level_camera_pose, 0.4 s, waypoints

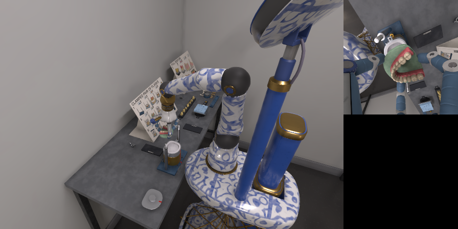R -21 669 789, -1 100 1, -19 -2 98, 64, tips 0 -39 143, 36 21 143, -34 20 142. Base. Camera 902, 0 58 82, 100 0 0
R495667447499600501481498598064t500500500i500500500m500500500 B500500500

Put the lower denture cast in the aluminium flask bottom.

R503688449500600502490498599049t500514496i480488494m518491495
